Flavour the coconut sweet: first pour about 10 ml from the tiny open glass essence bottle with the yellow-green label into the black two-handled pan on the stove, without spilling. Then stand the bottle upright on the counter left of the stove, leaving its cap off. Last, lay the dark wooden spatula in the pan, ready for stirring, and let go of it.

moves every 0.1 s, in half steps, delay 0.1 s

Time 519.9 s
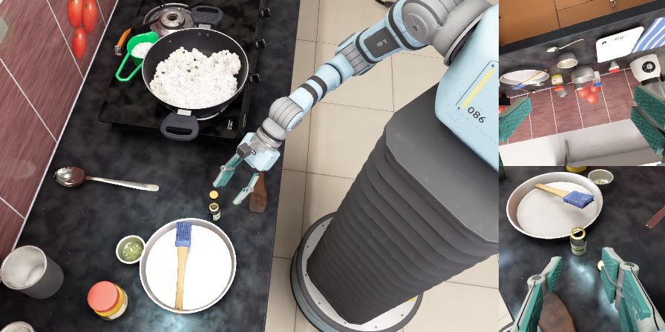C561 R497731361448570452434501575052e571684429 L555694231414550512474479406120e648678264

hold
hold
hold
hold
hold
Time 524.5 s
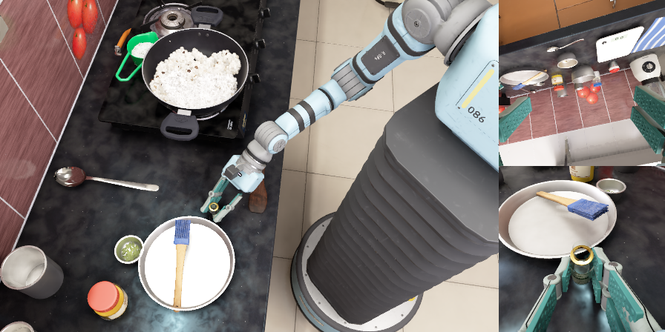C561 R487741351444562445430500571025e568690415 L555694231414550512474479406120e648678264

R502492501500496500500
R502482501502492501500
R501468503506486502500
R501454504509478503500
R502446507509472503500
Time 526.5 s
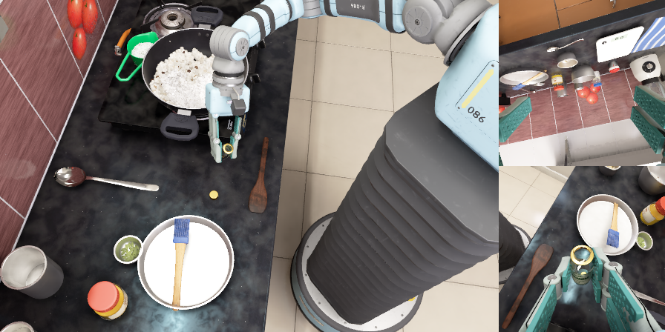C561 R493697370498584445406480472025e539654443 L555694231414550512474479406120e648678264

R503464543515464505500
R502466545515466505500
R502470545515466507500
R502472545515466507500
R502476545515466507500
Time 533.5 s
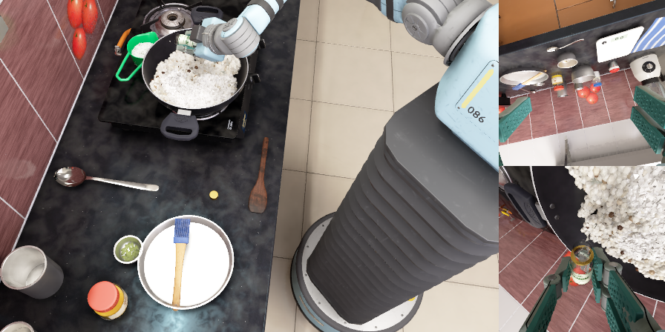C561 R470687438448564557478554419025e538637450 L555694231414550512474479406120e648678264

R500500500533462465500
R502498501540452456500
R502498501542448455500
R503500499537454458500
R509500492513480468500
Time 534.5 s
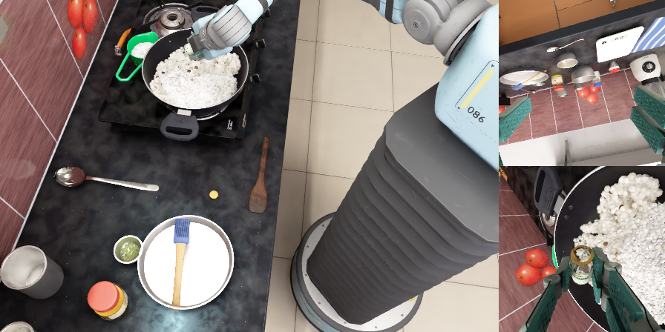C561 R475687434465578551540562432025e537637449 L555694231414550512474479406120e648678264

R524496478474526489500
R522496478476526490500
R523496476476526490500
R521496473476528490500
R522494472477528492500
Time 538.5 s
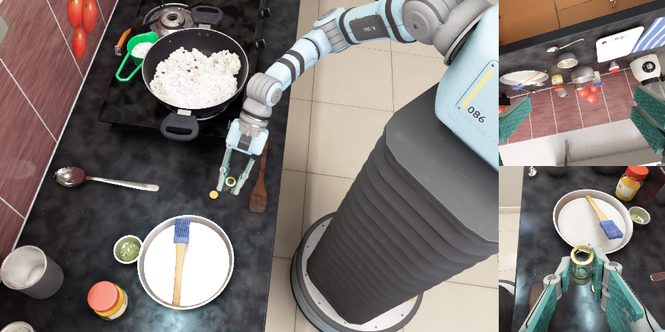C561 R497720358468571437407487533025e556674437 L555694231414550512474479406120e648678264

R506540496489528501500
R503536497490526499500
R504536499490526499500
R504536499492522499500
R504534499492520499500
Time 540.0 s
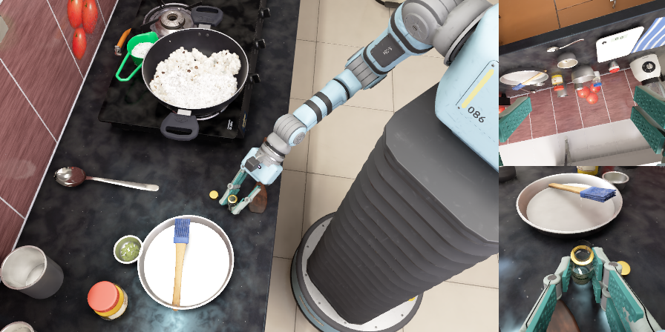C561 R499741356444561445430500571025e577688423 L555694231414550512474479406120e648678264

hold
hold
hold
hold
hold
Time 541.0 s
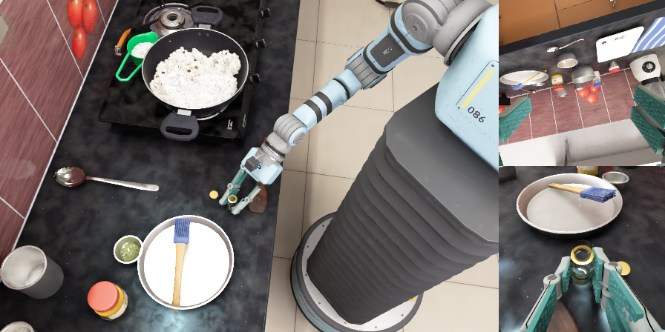C561 R499741356444561445430500571025e577688423 L555694231414550512474479406120e648678264

hold
hold
hold
hold
hold
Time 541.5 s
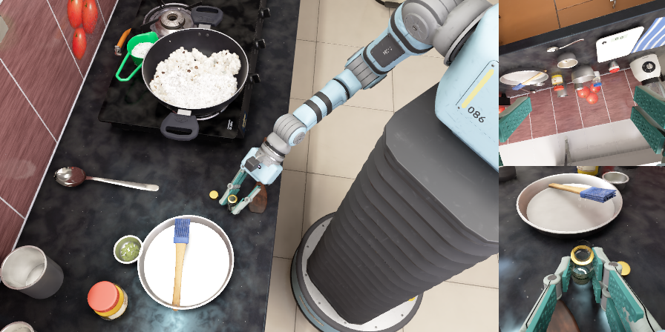C561 R499741356444561445430500571025e577688423 L555694231414550512474479406120e648678264

hold
hold
hold
hold
hold
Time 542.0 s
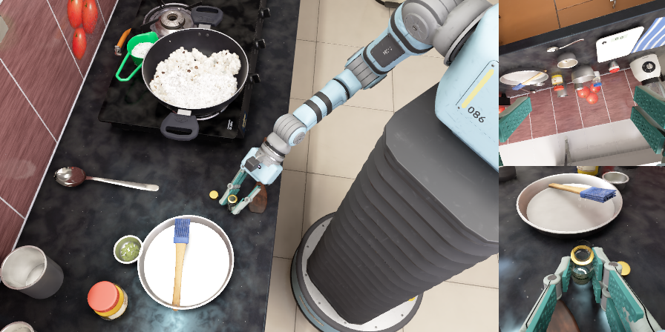C561 R499741356444561445430500571025e577688423 L555694231414550512474479406120e648678264

hold
hold
hold
hold
hold
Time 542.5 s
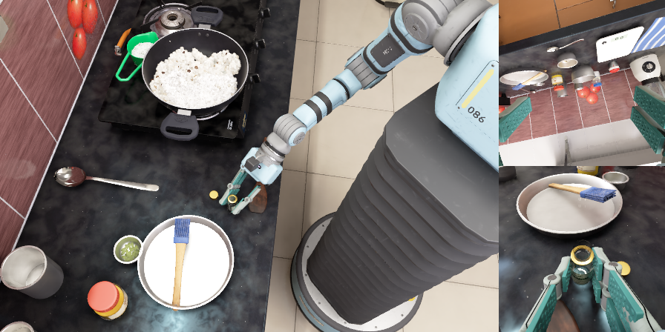C561 R499741356444561445430500571025e577688423 L555694231414550512474479406120e648678264

hold
hold
hold
hold
hold
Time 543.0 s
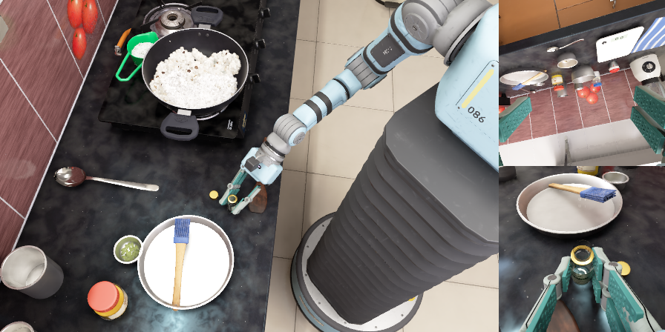C561 R499741356444561445430500571025e577688423 L555694231414550512474479406120e648678264

hold
hold
hold
hold
hold
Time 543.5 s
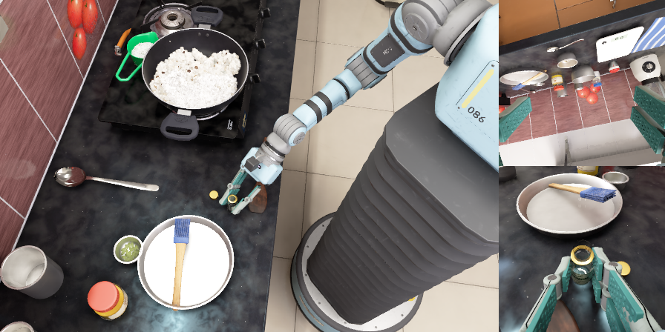C561 R499741356444561445430500571025e577688423 L555694231414550512474479406120e648678264

hold
hold
hold
hold
hold
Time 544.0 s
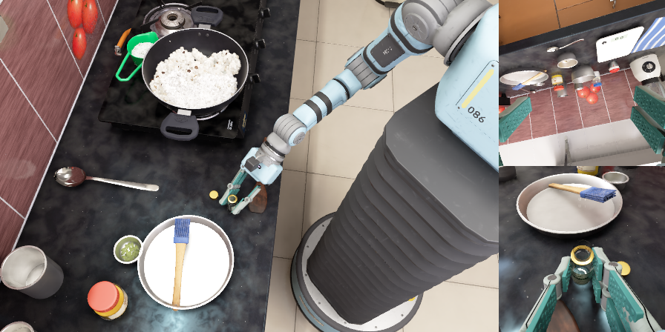C561 R499741356444561445430500571025e577688423 L555694231414550512474479406120e648678264

hold
hold
hold
hold
hold
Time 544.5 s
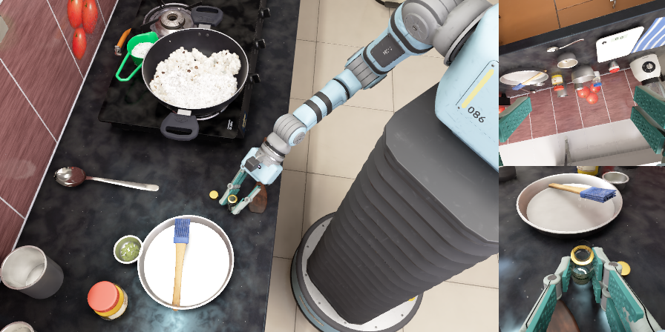C561 R499741356444561445430500571025e577688423 L555694231414550512474479406120e648678264

hold
hold
hold
hold
hold
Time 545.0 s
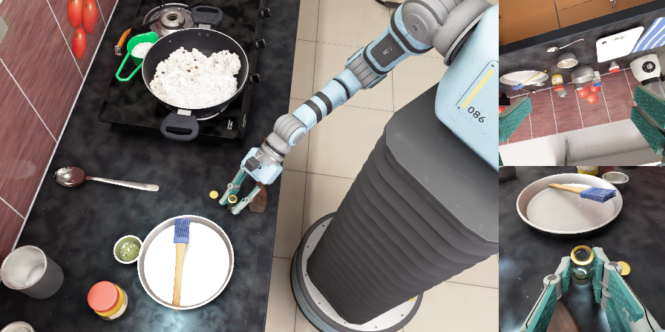C561 R499741356444561445430500571025e577688423 L555694231414550512474479406120e648678264

hold
hold
hold
hold
hold
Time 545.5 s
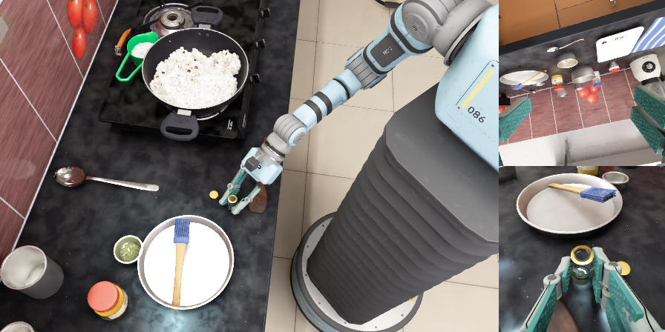C561 R499741356444561445430500571025e577688423 L555694231414550512474479406120e648678264

hold
hold
hold
hold
hold
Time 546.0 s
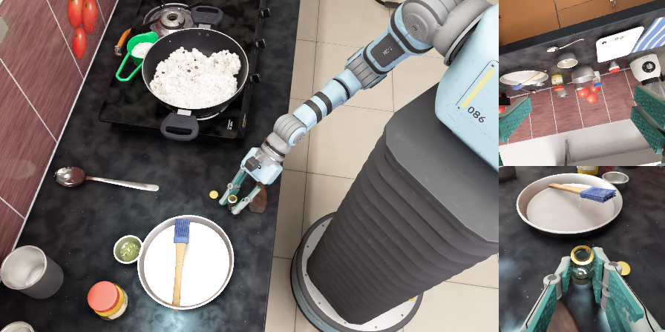C561 R499741356444561445430500571025e577688423 L555694231414550512474479406120e648678264

hold
hold
hold
hold
hold
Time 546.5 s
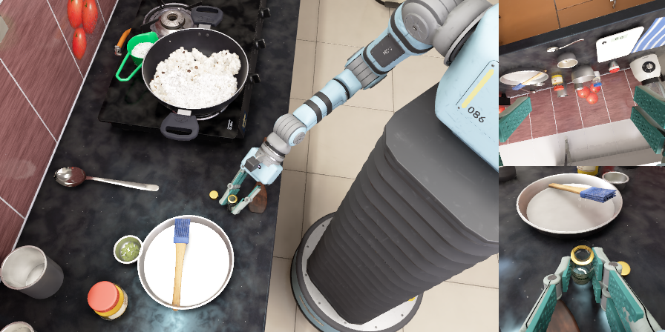C561 R499741356444561445430500571025e577688423 L555694231414550512474479406120e648678264

hold
hold
hold
hold
hold
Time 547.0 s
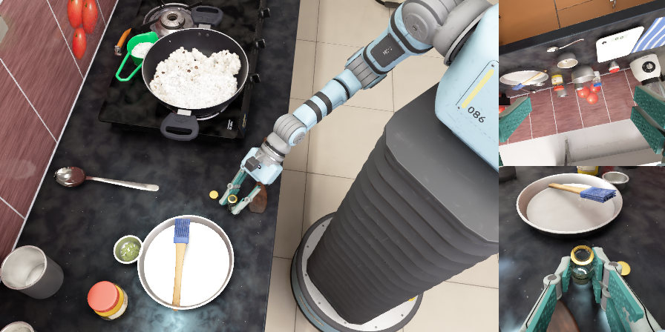C561 R499741356444561445430500571025e577688423 L555694231414550512474479406120e648678264

hold
hold
hold
hold
hold
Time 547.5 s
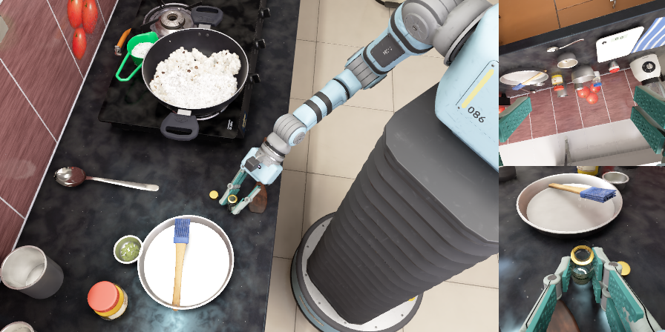C561 R499741356444561445430500571025e577688423 L555694231414550512474479406120e648678264

hold
hold
hold
hold
hold
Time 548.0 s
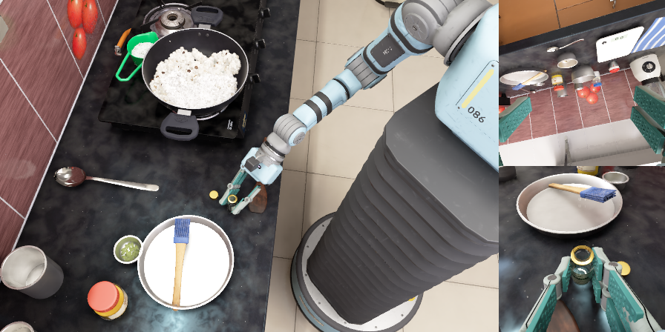C561 R499741356444561445430500571025e577688423 L555694231414550512474479406120e648678264

R500502500
R500502500500500500523
R500502500
hold
hold
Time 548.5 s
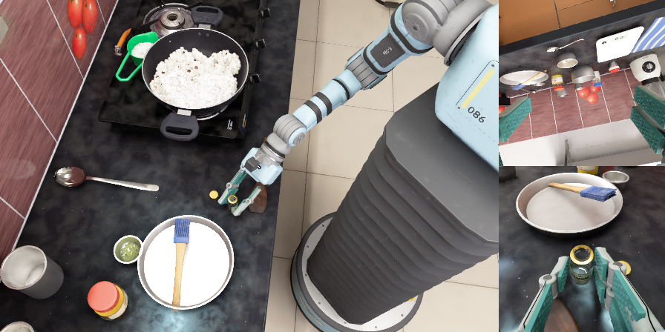C561 R499741356444561445430500571041e577688423 L555694231414550512474479406120e648678264

hold
hold
hold
hold
R515486518491502495500
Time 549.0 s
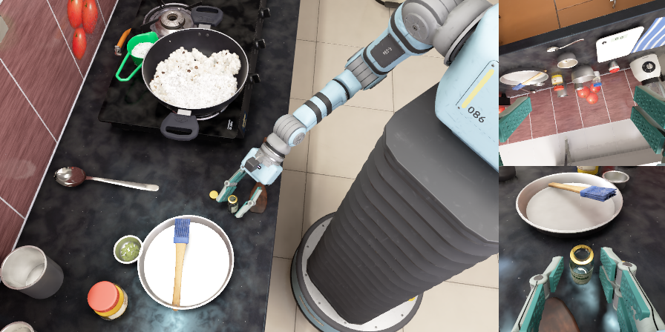C561 R499741356444561445430500571048e577689422 L555694231414550512474479406120e648678264

R530470537482504492500
R539464549474504489500
R541464554471506486500
R535468554470510482500
R528472554471514480500
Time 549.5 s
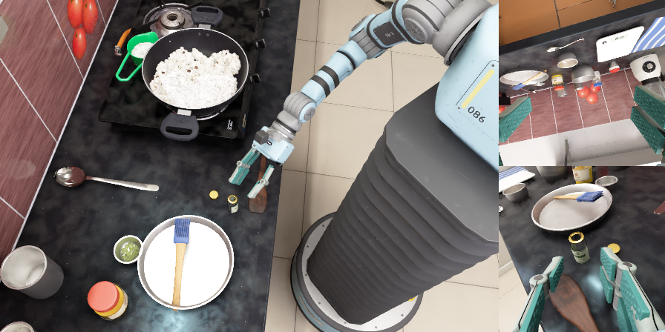C561 R507733367447555436434520572048e579679439 L555694231414550512474479406120e648678264

R523474552473518480500
R520474549475520481500
R516476547477522482500
R513480544480526483500
R510482541485528482500
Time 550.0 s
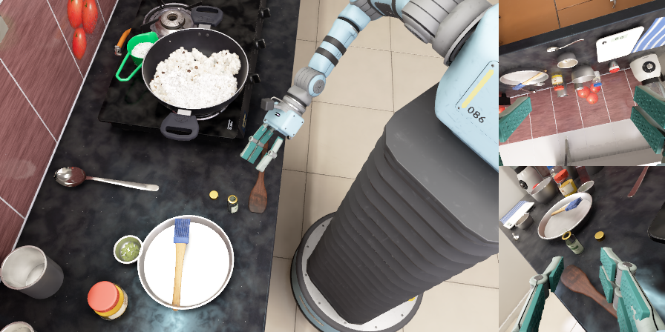C561 R513727381445550433454549574048e578663454 L555694231414550512474479406120e648678264

R506484538487530481500
R506488534489530482500
R505490529489532482500
R504492525489532482500
R503494522491530482500
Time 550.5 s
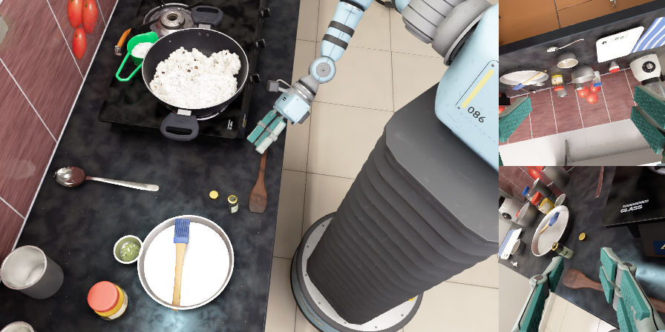C561 R515723391437553444485563576048e576652460 L555694231414550512474479406120e648678264

R502496520494530481500
R503498518494532479500
R502500513494530479500
R501500511494530479500
R501500509496530480500
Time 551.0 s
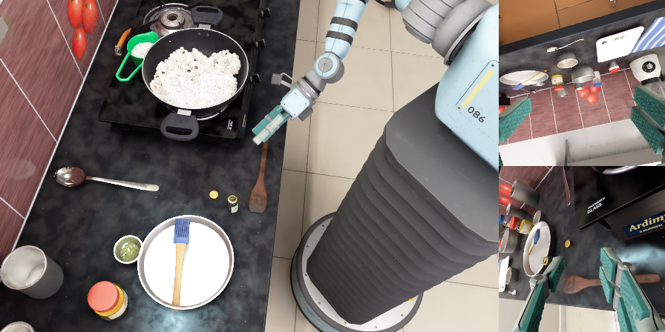C561 R516722396434563459520567571048e573648462 L555694231414550512474479406120e648678264

R504502508497530478500
R504504508497528478500
R502504507499528478500
R503504505499528478500
R503504505499528478500
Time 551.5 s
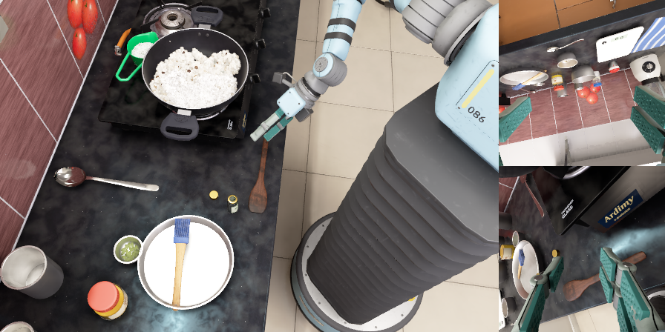C561 R516723398439575475552562559048e570649461 L555694231414550512474479406120e648678264

R503504505499528477500
R504504506499528477500
R504506506499528477500
R504508508501530477500
R506508508501528477500
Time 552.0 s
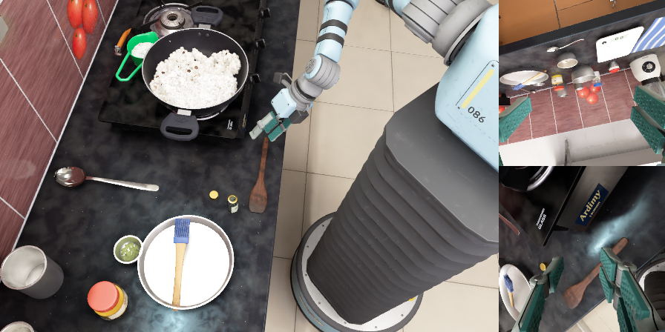C561 R518725399452587489578548541048e565652458 L555694231414550512474479406120e648678264

R506510508499528477500
R506512508499528477500
R508516507499528477500
R508520507499526477500
R507522504499526477500
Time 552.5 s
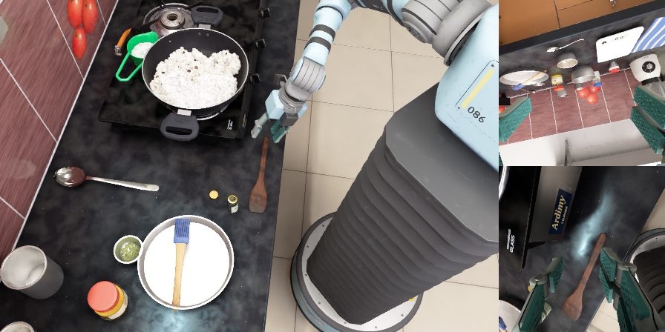C561 R520729401471596499594529517048e562657455 L555694231414550512474479406120e648678264

R506522502499522478500
R506524502497518482500
R504522501498516487500
R501518503499512489500
R501510503
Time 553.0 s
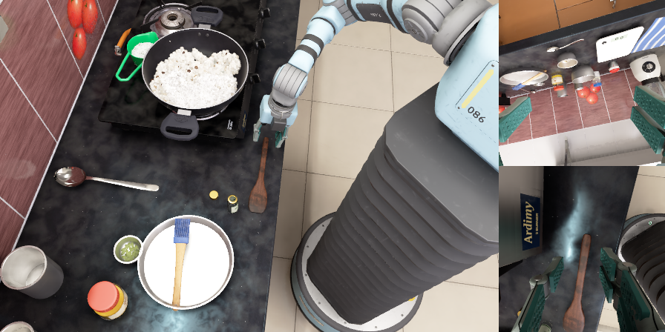C561 R521735402488599502599512499048e561664450 L555694231414550512474479406120e648678264

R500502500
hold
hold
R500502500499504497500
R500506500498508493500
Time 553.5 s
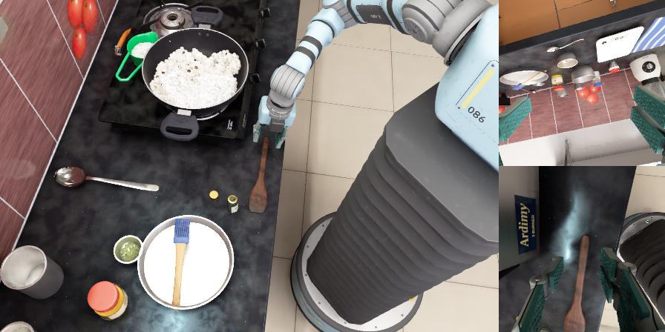C561 R521736402489599502599511497048e561665449 L555694231414550512474479406120e648678264

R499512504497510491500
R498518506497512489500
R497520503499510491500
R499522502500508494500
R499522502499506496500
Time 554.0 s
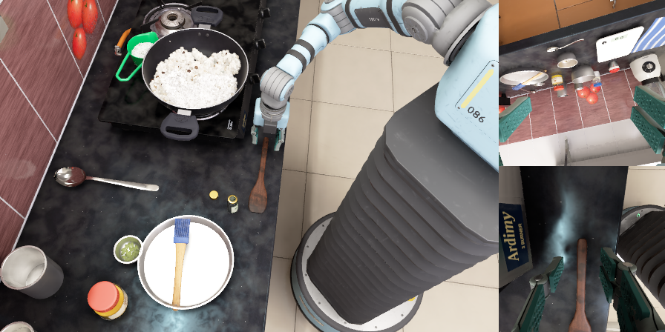C561 R520741403499600500599501487048e561669445 L555694231414550512474479406120e648678264

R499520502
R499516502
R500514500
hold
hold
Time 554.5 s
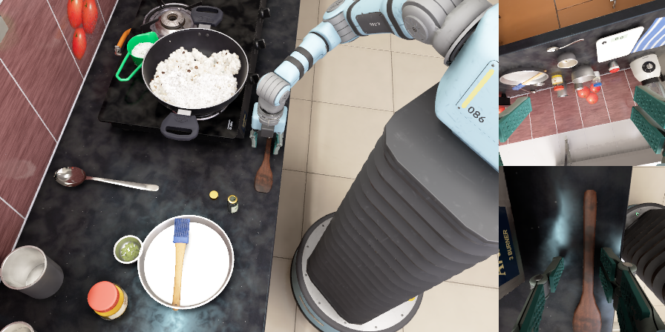C561 R520745403500600500599500486048e562671443 L555694231414550512474479406120e648678264

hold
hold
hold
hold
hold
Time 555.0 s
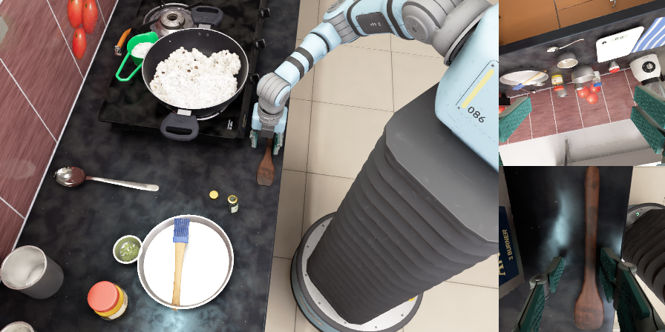C561 R520745403500600500599500486048e562672443 L555694231414550512474479406120e648678264

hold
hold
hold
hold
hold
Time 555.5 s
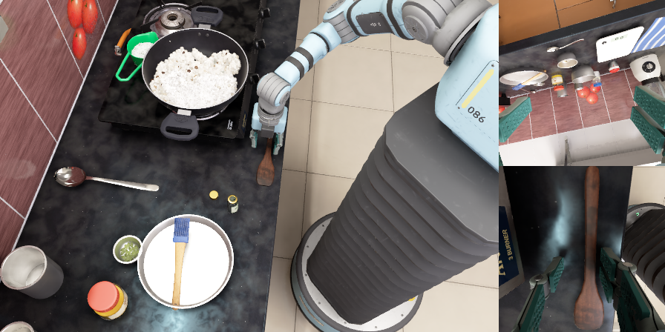C561 R520745403500600500599500486048e562672443 L555694231414550512474479406120e648678264

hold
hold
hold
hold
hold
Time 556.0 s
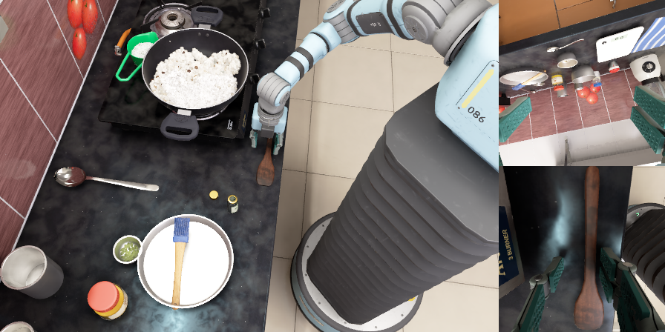C561 R520745403500600500599500486048e562672443 L555694231414550512474479406120e648678264

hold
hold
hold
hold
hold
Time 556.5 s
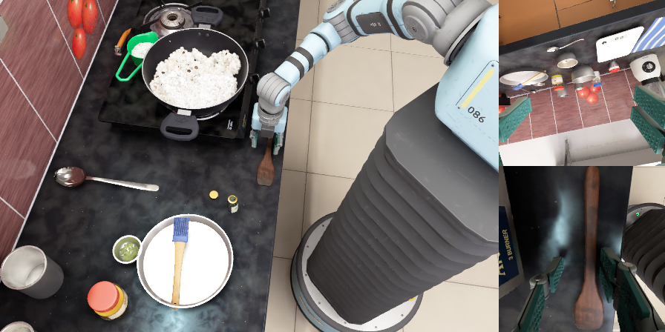C561 R520745403500600500599500486048e562672443 L555694231414550512474479406120e648678264

hold
R504500514
R507500530500498500500
R510500541
R512500546
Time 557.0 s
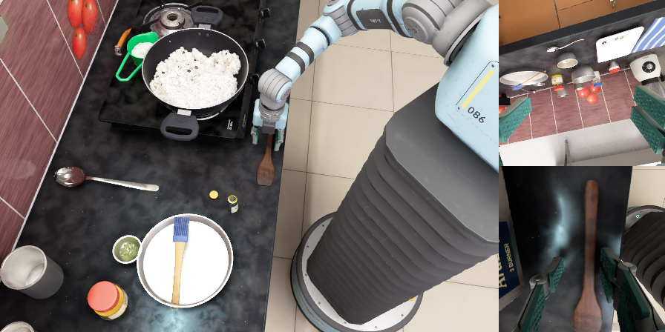C561 R521745407500600500599500487048e562669446 L555694231414550512474479406120e648678264

R512500546
R510500541
R507500536
R508500532500498500500
R506500525
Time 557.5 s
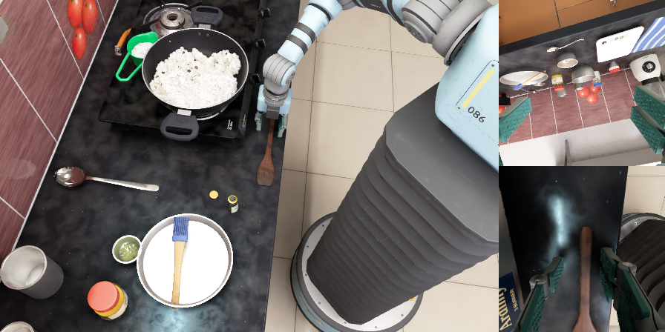C561 R524745418500600500599500487048e560656454 L555694231414550512474479406120e648678264

R505500523
R504500518
R504500512
R502500507
hold
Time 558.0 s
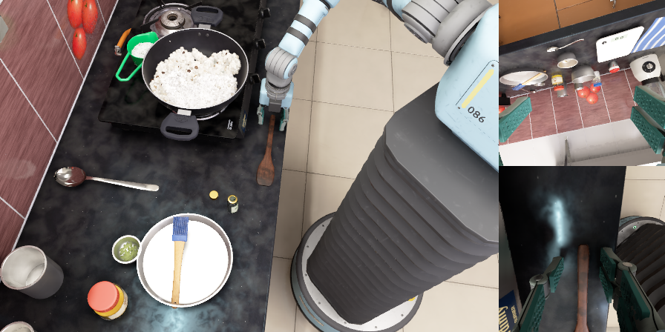C561 R525745423500600500599500488048e558650457 L555694231414550512474479406120e648678264

hold
hold
hold
hold
hold
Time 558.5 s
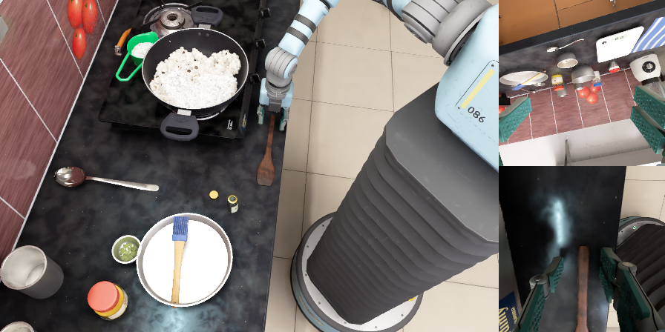C561 R525745423500600500599500488048e558650457 L555694231414550512474479406120e648678264

hold
hold
hold
hold
hold
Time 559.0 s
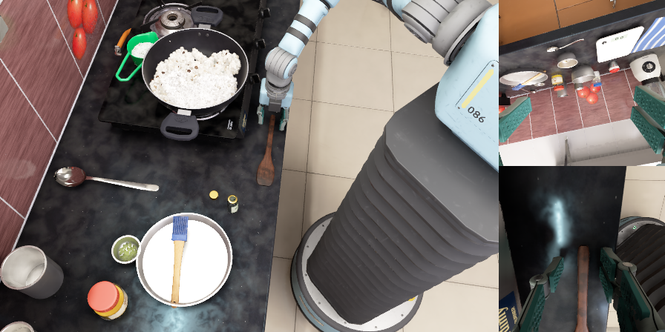C561 R525745423500600500599500488048e558650457 L555694231414550512474479406120e648678264

hold
hold
hold
hold
hold
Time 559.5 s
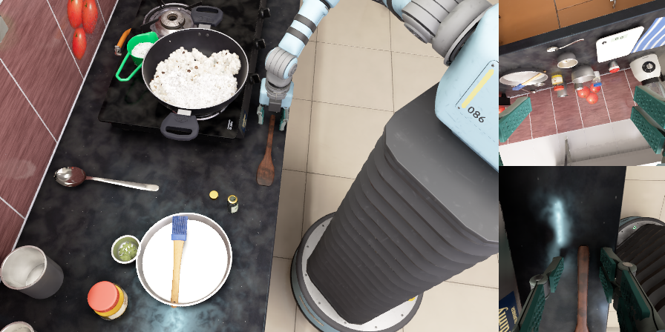C561 R525745423500600500599500488048e558650457 L555694231414550512474479406120e648678264

hold
hold
hold
hold
hold
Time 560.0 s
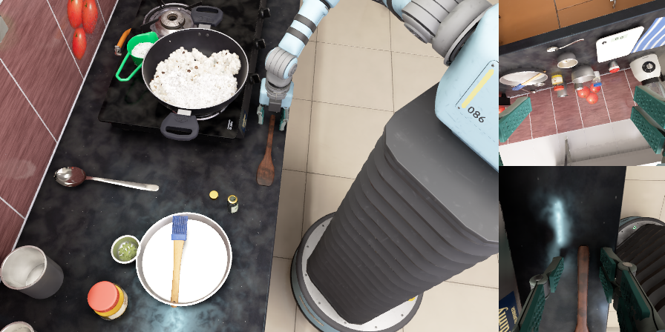C561 R525745423500600500599500488048e558650457 L555694231414550512474479406120e648678264

hold
hold
hold
hold
hold
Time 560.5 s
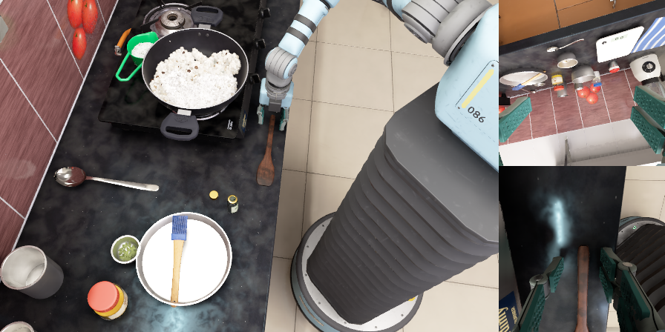C561 R525745423500600500599500488048e558650457 L555694231414550512474479406120e648678264

hold
hold
hold
hold
hold
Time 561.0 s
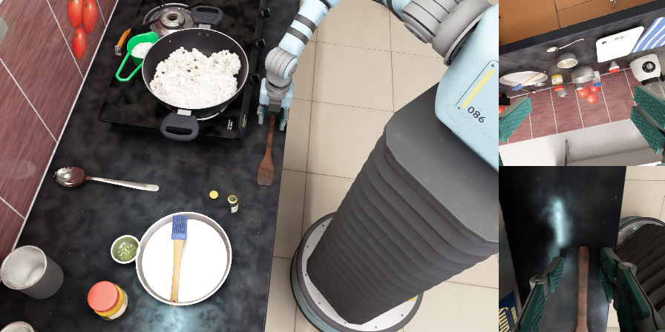C561 R525745423500600500599500488048e558650457 L555694231414550512474479406120e648678264

hold
hold
hold
hold
hold
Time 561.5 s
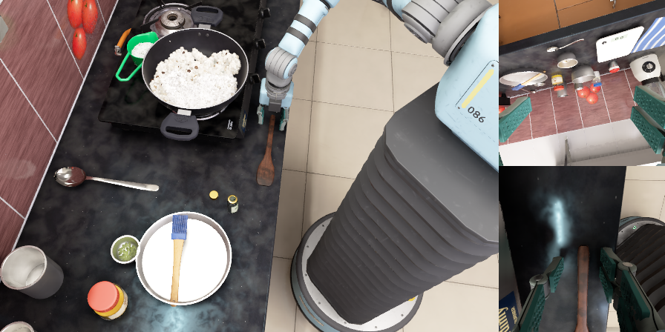C561 R525745423500600500599500488048e558650457 L555694231414550512474479406120e648678264

hold
hold
hold
hold
hold
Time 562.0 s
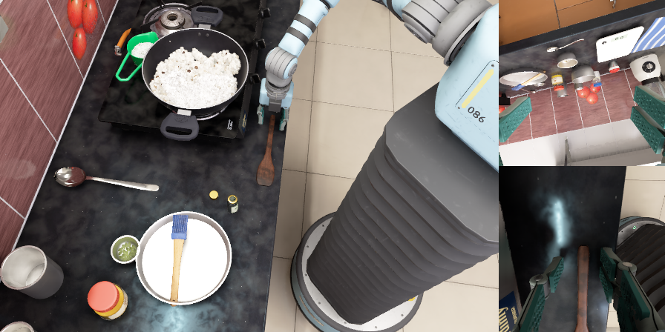C561 R525745423500600500599500488048e558650457 L555694231414550512474479406120e648678264

R500500500500500500460
R500500500500500500460
R500500500500500500460
R500500500500500500470
hold
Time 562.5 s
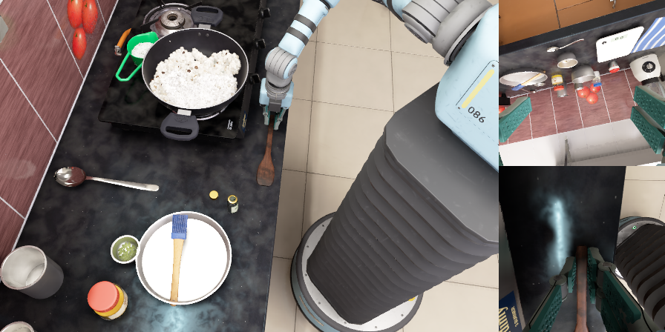C561 R525745423500600500599500488015e558650457 L555694231414550512474479406120e648678264

hold
R500494500503502499500
R501480498505504497500
R501464490509508497500
R502448482512512496500
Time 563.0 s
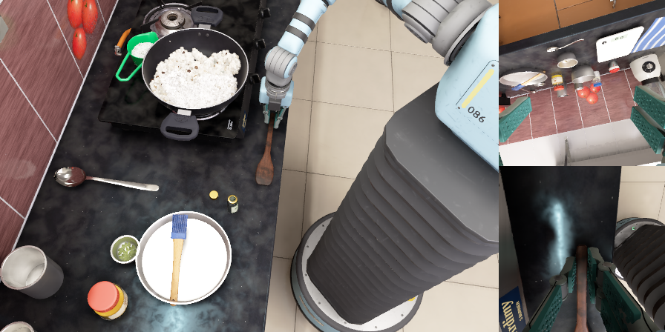C561 R525742423501600503599500485015e556648457 L555694231414550512474479406120e648678264

R499432470515516494500
R498420461515522492500
R495410452513528492500
R492410449507530492500
R492414449503530492500
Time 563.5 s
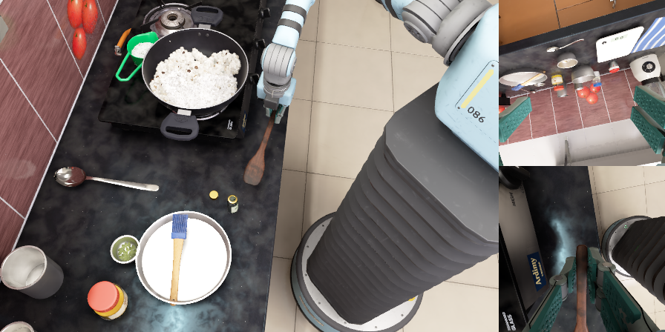C561 R524721413507599515594498466015e545639454 L555694231414550512474479406120e648678264

R490414448499530496500
R490414448497532497500
R491418451494534498500
R490424453492534497500
R488430460492534499500
